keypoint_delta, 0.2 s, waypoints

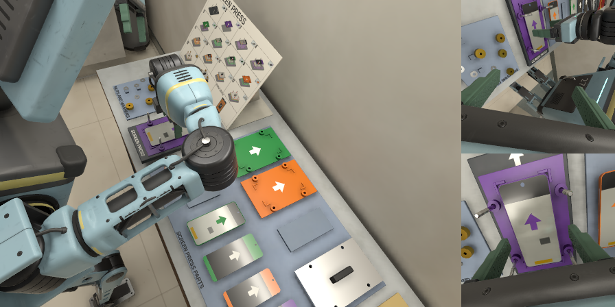R -106 721 575, 0 100 0, 47 0 -88, 88. L -226 562 777, 16 66 -73, -13 -72 -68, 110. Base. Camera 1631, 9 83 55, 99 -10 0

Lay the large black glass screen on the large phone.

R513481474502499497498500505 L500500500 B500500500
